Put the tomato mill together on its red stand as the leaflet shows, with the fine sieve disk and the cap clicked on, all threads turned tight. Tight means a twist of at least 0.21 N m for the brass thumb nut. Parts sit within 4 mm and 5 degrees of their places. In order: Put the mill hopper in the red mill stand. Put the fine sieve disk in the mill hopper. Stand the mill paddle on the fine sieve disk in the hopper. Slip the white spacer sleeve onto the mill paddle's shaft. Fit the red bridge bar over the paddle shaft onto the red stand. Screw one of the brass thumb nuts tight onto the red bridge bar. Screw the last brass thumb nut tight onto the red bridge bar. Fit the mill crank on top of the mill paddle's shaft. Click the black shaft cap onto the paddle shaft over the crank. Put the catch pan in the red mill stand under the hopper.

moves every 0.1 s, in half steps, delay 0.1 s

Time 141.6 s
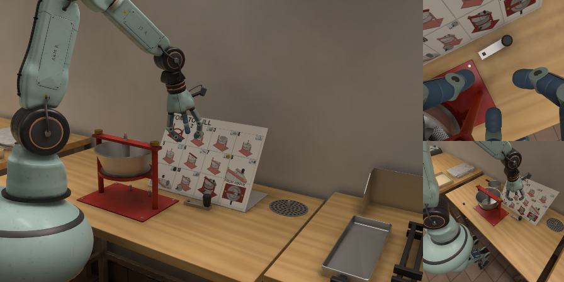C516 R478589581521596516502516401044t500470647i526515646m474515646e403477531

R547600509492530519500
R539604507490524518500
R534602506490520518500
R531600505491518517500
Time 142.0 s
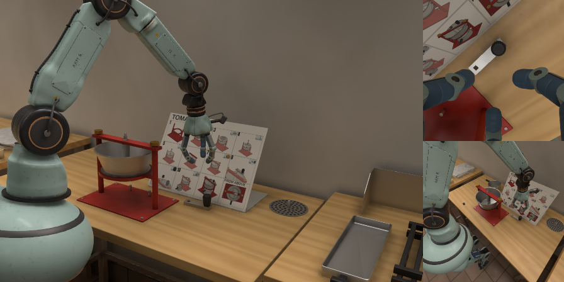C516 R488611583509599506479508403044t500470647i526515646m474515646e424487544

R525584503491516512500
R520560502493512509500
R510534501496506505500
R503514501
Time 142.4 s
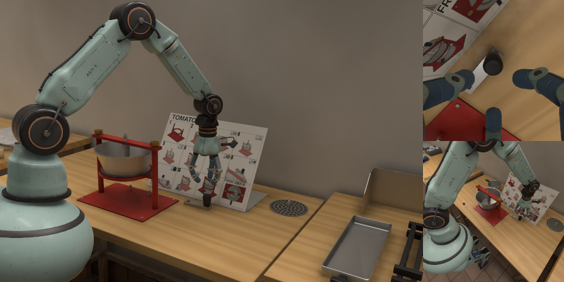C516 R492627583500600500468500405044t500470647i526515646m474515646e438500552

hold
hold
hold
hold
R498518501t500503499i497498499m503498499
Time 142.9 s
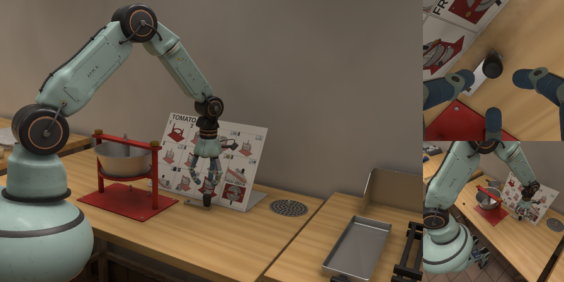C516 R493628583500600500468500405044t500470647i526515646m474515646e439502553

R498538501t500510497i489494496m511494496
R498554501t500504499i496498499m504498499
R498558501t500510497i489494496m511494496
R499550498t500496501i504503502m496502502
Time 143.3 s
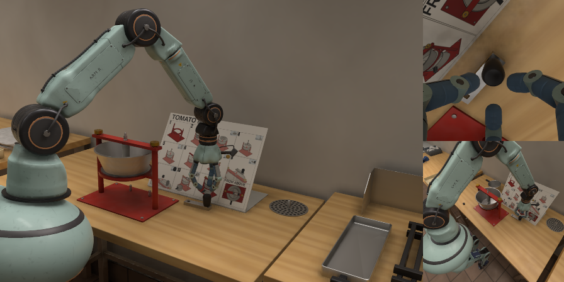C516 R492635583500600500468500405029t500477645i519511644m481511644e442506555

R500536500t500495502
R500518500i507504503m493504503
hold
hold
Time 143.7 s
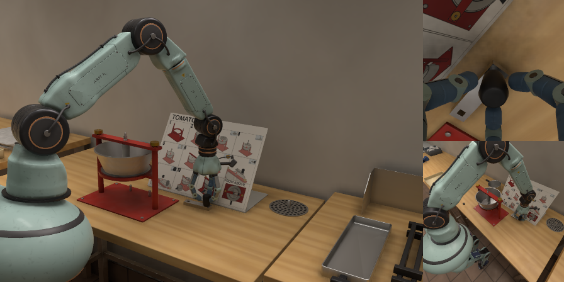C516 R492643583500600500468500405036t500473647i522513646m478513646e445510557

hold
Rt500506500i496498500m504498500
hold
Rt500506500i496497500m504498500
Rt500506500i496497500m504497500
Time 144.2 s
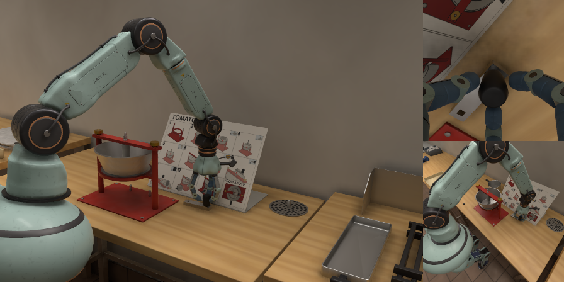C516 R492643583500600500468500405032t500477647i521513646m479512647e445510557

Rt500506500i496497500m504498500
Rt500500499i500499500m504497500
Rt500507497i492495497m507496497
Rt500519491i478487487m522487487
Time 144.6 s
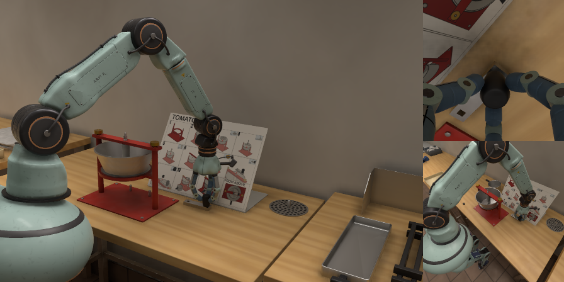C516 R492643583500600500468500405026t500480647i519511647m482511647e445510557

Rt500529484i467481476m532482476
Rt500523488i472484482m526485482
R500498500t500521488i473484482
R500486500501500502500m526484482
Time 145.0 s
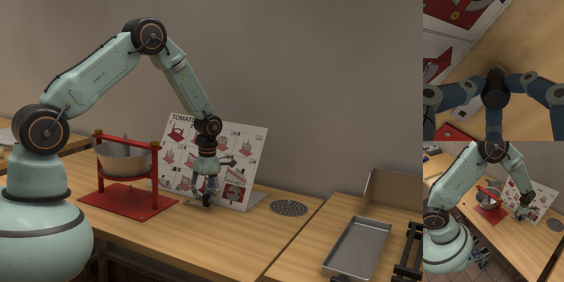C516 R492643583500600500468500405022t500483646i518510646m483510646e445510557

R500470500
R500456500
R499450498t500522487i471483480m528484480
R499458498t500525485i468482476m531482477
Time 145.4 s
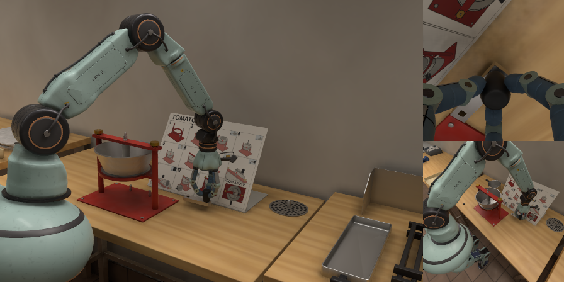C516 R492637583500600500468500405022t500483646i518511646m483510646e443507556

R500470500t500527483i465480473m534480473
R500484500t500528482i464479471m535479471
hold
hold
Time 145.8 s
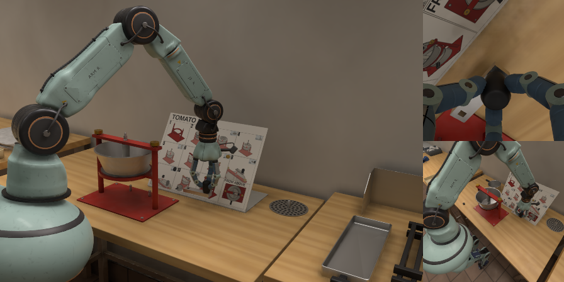C516 R492630583500600500468500405022t500484646i518511646m483510646e440503554

hold
R494476501
R487450501
R477422500500502500500
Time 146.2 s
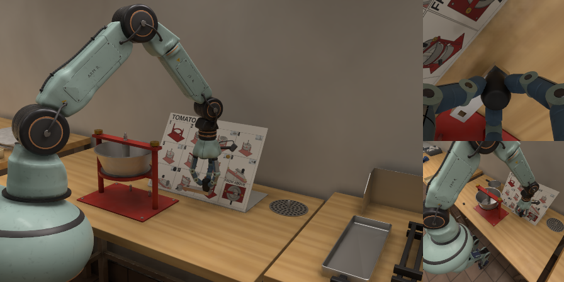C516 R491627583500600500468500405022t500484646i518511646m483510646e439502553

R471406499
R469394500
R469392500
R469396500499502503500
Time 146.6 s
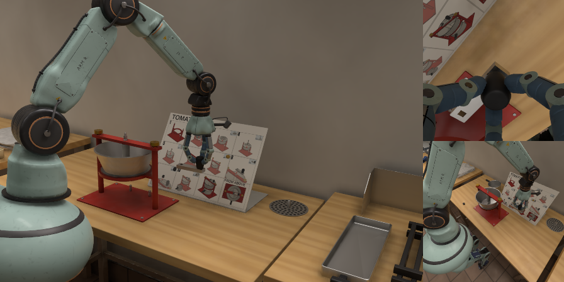C516 R485606583500600500467500406022t500484646i518511646m483510646e428491547

R468396501
R460398503
R448404503499502503500
R429422503
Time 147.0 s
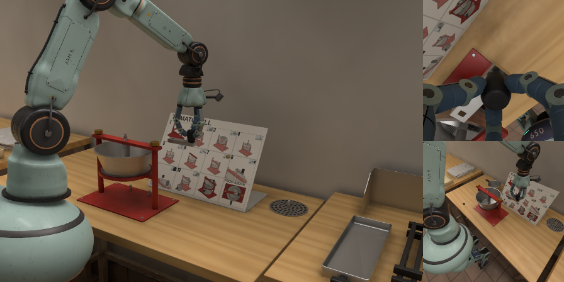C516 R477584584499600500466500406022t500484646i518511646m483510646e415482540

R413446503499504503500
R400474504
R394494505500504504500
R394504505500504504500
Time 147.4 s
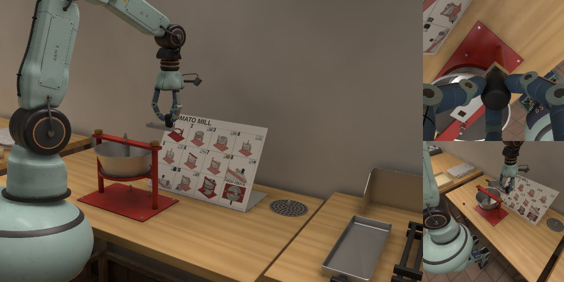C516 R458574585499600500464500407022t500484646i518511646m483510646e401477531

R403510505
R432516503501502502500
R464520503t500527483i464480471m536480471
R486514504
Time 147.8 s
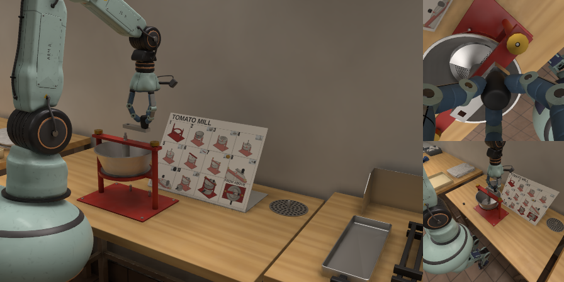C516 R440577585498600500462499407022t500484646i517511646m483510646e393474524

R497506502
hold
hold
hold
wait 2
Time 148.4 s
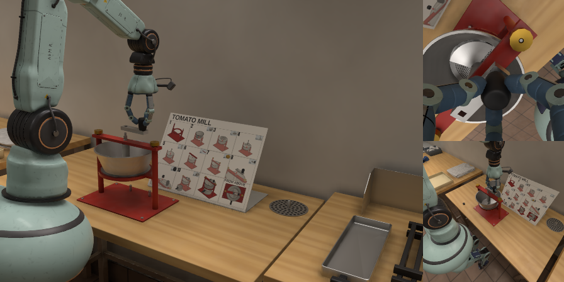C516 R439578586497600500462499407022t500484646i517511646m483510646e394474524

R497508499499500498500
R495516499498500497500
R496518500
R497516499
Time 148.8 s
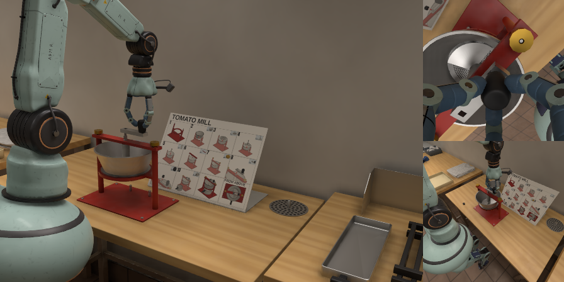C516 R438580586499600499462499407022t500484646i517511646m483510646e394474525

R500514500
R500512500
R500512500
R500512500
